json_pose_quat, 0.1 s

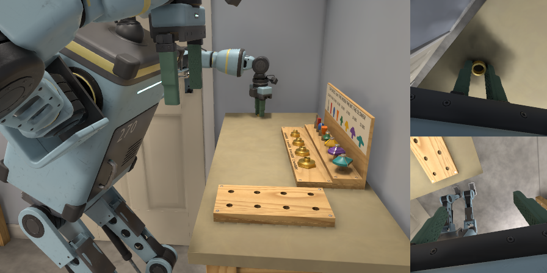R 349 -275 300, 1 -1 -100, 0 -100 1, 110. L 387 621 14, 0 0 -100, 60 -80 0, 23. Base. Camera 509 -751 396, -25 91 -33, 97 25 -4
{"right": {"position": [0.349, -0.275, 0.300], "rotation": [0.003, 1.000, 0.000, 0.003], "gripper": 0.110}, "left": {"position": [0.387, 0.621, 0.014], "rotation": [0.000, -0.949, -0.317, 0.002], "gripper": 0.023}, "base": [0.000, 0.000, 0.000]}

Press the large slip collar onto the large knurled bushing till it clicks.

{"left": {"position": [0.387, 0.621, 0.015], "rotation": [0.000, -0.948, -0.317, 0.003], "gripper": 0.000}}
